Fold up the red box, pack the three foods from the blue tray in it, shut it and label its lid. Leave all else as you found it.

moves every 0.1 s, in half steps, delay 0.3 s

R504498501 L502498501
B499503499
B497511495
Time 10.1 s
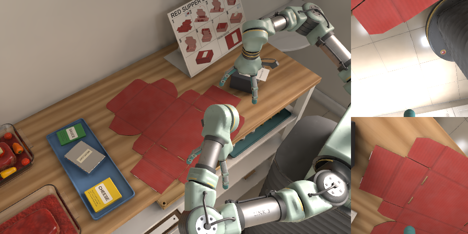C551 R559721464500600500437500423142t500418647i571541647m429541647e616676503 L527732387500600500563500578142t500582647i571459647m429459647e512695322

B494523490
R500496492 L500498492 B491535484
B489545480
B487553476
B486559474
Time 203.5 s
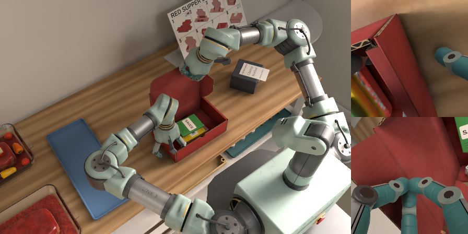C551 R508697457469585542456526414000t500492647i506503647m493503648e588662460 L488759420501600501430501428068t500541647i537479647m464479647e446700363

R503504495543500533500m506496496
R503506497543500533500e508484493
R502514499541500532500e502474485
R498524501538498528500t500504498e495454468
R495534504530498522500e486440454
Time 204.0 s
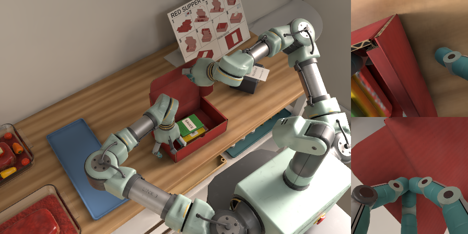C551 R508697457451559564449540424000t500492647i506503648m493503648e592663461 L488759420501600501430501428068t500541647i536479647m464479647e446700363

R492540507520498517500e478424434
R491542511514500511500e466418416
R491540513509500508500e458418402
R495528512i495497497e464442423 Li501497501
R498514509e480468454
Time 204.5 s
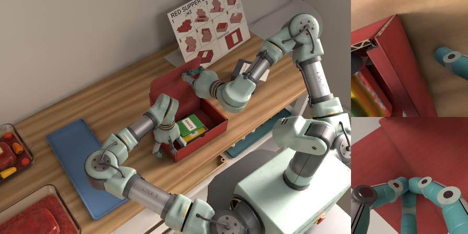C551 R507701458442535574442547433000t500492647i506503647m493503647e590653454 L488759420501600501430501428068t500541647i536479647m464479647e446700363

Rm505497497e492492486 Li501497501
R503500503500502500500
hold
hold
hold
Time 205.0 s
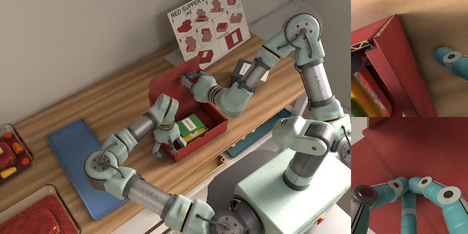C551 R505707460441529575440547435000t500492647i506503647m493503647e585641440 L488759420501600501430501428068t500541647i537479646m464479647e446700363

hold
Rt500504498 Li500497502
hold
Rt500509495i488493492m512493492 Lm499500500
Rt500515491i481490486m519489486
Rt500516490i480489485m521489485
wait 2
Lm499501501
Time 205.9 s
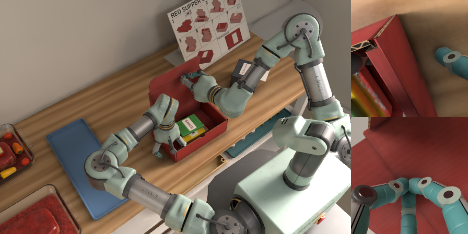C551 R505707460442529576440547436000t500493646i505503647m494502647e584641440 L488759420501600501430501428068t500541647i536479646m463479646e446700363

Rt500516492i480488486m521489486
R502496499t500509495i487493492m513493492
R506484492492500494500t500503498i495497497m505497497e525504515 Li501497502
R511470486484500488500t500508496i488493493m512493493e548504527
R512458486473500481500t500514492i481490487m519490487
R513454488468500476500t500516491i479489485m521489485 Lm499501502
R508454491463498474500t500516491
R504460493463498474500t500516491i479488485m521489485
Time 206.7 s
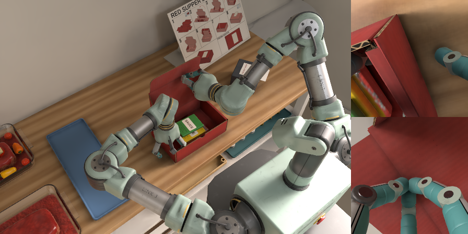C551 R506705459443533575441547434000t500492647i505503647m493503647e588641441 L488759420501600501430502428068t500541647i536479646m463479646e446700363

R501472496471498480500
Rt500513493i483490488m517491488 Lm499500501
R499494498t500506497i492495495m509495495
Rt500503498i496497497m505497497
Rt500503498m505497497
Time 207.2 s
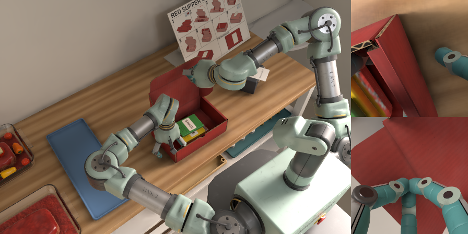C551 R508697457451560563449539423000t500493646i505503647m494502647e598641445 L488758420501600501430501428067t500541647i536479647m464479647e446700363

Rt500503498m505497497
Rt500500499i499499498m502499498 L503500497
Rt500486501i512507501m488507501 L511466497497498503500
Rt500477501i526515501m475515501 L519428492m499500500
Rt500469500i530517500m471517500 L525392484i501499500m500500499
R513486488500500500500 L517376466503500497500i500502499m501500499
R524470470497500497500t500486499i511506499 L497374447508500491500
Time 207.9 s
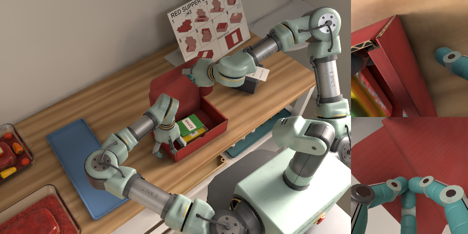C551 R508697457452562562450538422004t500488647i508504647m491504647e599641445 L488758420501600500430501428069t500541647i536477648m463479648e446699363

R535456462486502494500t500495499 L467380431516500485500i499502499
R541450463472504492500t500499500i501501500m499501500 L435386415524498476500
R541454484453508491500t500502500i500501500 L417394427526500461500
R539466511433512491500i499500500m501501500 L412396457523500443500
R537476539414516492500i499500500 L420402505514502429500
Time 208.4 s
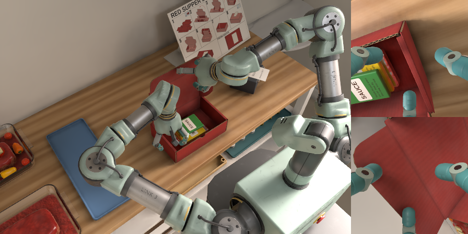C551 R510694454453564561450537422069t500456647i537520647m463520647e601639443 L489735413504600504431505428068t500541647i537478647m464479647e445687356

R536486558406518493500 L435412547507502419500
R536490564404518493500 L447420574503504413500
R533494561405518495500 L456426584501504414500
R531500553407520495500 L472432594500504423500
R530510550407520495500 L500444611500502444500
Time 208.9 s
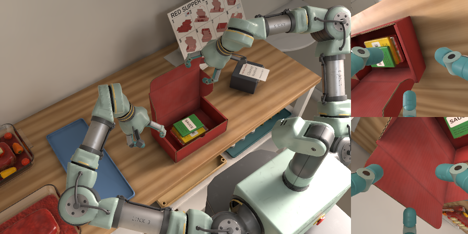C551 R518688455461588528444502417068t500458647i537521647m463521647e610645451 L474714407542589517441541431067t500541647i536479647m464479647e438690334

R530522550406520493500 L521460606500502466500
R528536552404520493500 L526476574502500485500
R526554553403520491500
R521568550403520489500m501492500 L507496508
R515556537417516494500m500495500
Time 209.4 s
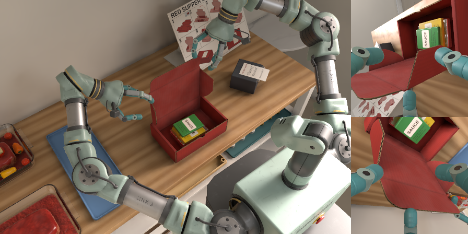C551 R524689465465589471433454441070t500458647i537521647m464525647e609658462 L470700427580558515466564432067t500541647i536479647m464479647e444691356

R511534522446510495500m499496500
R506514507m498498500
Rm499501500
hold
hold
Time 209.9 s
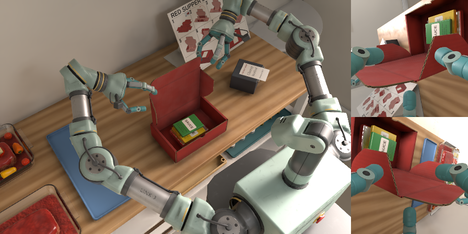C551 R528699474462558428426434486067t500458647i537521647m464520647e604678471 L472699432581556515467566432067t500541647i536479647m464479647e446690360

hold
hold
hold
R504498493
hold
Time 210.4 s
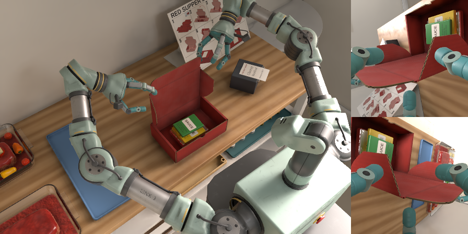C551 R528699474462556427425434489068t500458647i537521647m464521647e604679471 L472699432581556516467566432067t500541647i536479647m464479647e446690360

hold
hold
hold
R498476494517496501500t500507500i493496500m507497500 L489508455499500504500
R496454493534490500500t500512500i489494500m511494500 L476520413500500515500
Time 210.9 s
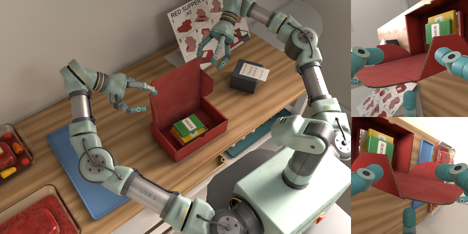C551 R528699473462556427425434489068t500458647i537521647m464521647e604679471 L472699432581556516467566432067t500541647i536479647m464479647e446690360

R493434490546484501500t500512500i489494500m510494500 L486538385500498535500
R489430484550482500500t500504499i494497498m506497499 L509552384502498556500
R490432486550482500500t500502500i498499500m502499500 L534564396501496573500
R493434490550482500500t500506499i493496498m507496498 L548570408501496581500
R491440490550482500500t500516495i482489492m518490492 L558576422498498584500
R488446487550480500500t500502500i498499500m502499500 L568582440493500581500
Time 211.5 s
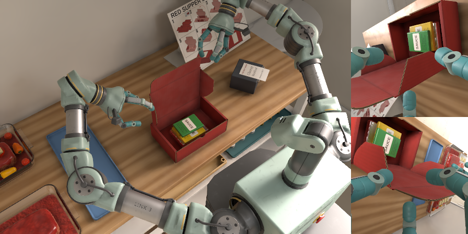C551 R527691473467570437427439470044t500470646i526515646m474515646e600669467 L469705417571568516458560432067t500541647i536479647m464479647e440692343

R482456482552480499500t500495502i506504503m495503503 L573582478487500569500
R480464481552482499500i510506504m491505504 L577580519483500553500
R475474478552482499500t500497501 L578576552478502538500
R472482477551482502500 L576574567477502528500
R467490472551480502500 L559574566481500520500
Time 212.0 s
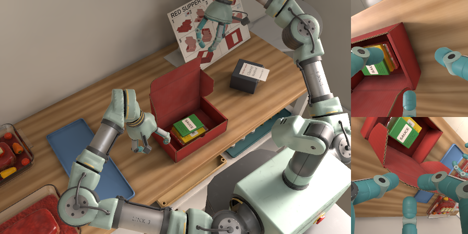C551 R524680471474589462433455441030t500475646i519511645m481511645e593655456 L479722402523596515434527430067t500541647i536479647m464479647e439688333

R466494469551482502500 L536580556487500512500
R462498463552482499500 L511582545492500509500
R459498462552482499500 L493584533497500503500
R457502463552480499500 L484582522
R461502466551480502500e488476468 L479578513i501500500
